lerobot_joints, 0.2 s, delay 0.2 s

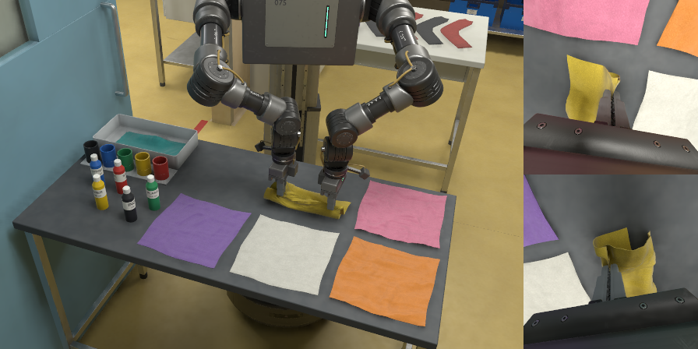R joints 80 2 -120 100 -62 -15 119, 396 -48 54, 0 0 -100, -93 38 0, 2. L joints 81 10 -121 94 -58 -10 61, 456 103 51, -1 0 -100, 93 -38 -1, 3. Torso joints 868. Base. Camera 1744 -104 1142, -80 0 -61, -1 100 1
{"right_j1.pos": 79.7, "right_j2.pos": 2.1, "right_j3.pos": -119.9, "right_j4.pos": 100.2, "right_j5.pos": -62.0, "right_j6.pos": -15.2, "right_j7.pos": 119.2, "right_grip.pos": 2, "left_j1.pos": 81.4, "left_j2.pos": 9.9, "left_j3.pos": -120.8, "left_j4.pos": 94.0, "left_j5.pos": -58.4, "left_j6.pos": -10.2, "left_j7.pos": 61.2, "left_grip.pos": 2, "t1.pos": 868.4, "forward.pos": 0.0, "left.pos": 0.0, "turn_left.pos": 0.0}

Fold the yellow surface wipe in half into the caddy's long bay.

{"right_j1.pos": 77.7, "right_j2.pos": 2.8, "right_j3.pos": -121.1, "right_j4.pos": 94.9, "right_j5.pos": -59.6, "right_j6.pos": -14.9, "right_j7.pos": 113.6, "right_grip.pos": 3, "left_j1.pos": 78.9, "left_j2.pos": 8.0, "left_j3.pos": -121.6, "left_j4.pos": 86.8, "left_j5.pos": -56.7, "left_j6.pos": -8.9, "left_j7.pos": 57.1, "left_grip.pos": 0, "t1.pos": 868.4, "forward.pos": 0.0, "left.pos": 0.0, "turn_left.pos": 0.0}
